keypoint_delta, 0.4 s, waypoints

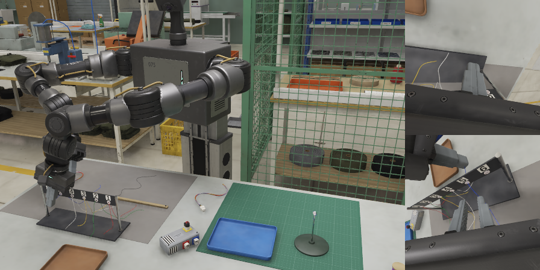R -468 610 1103, 5 72 -70, -85 40 35, 20. L -491 629 998, -31 95 3, -90 -31 31, 0. Base. Camera 1537, -1 38 92, 100 3 0

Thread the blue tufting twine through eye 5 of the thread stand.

R562507519484536537481523541 L494547486489495467489496467 B500500500
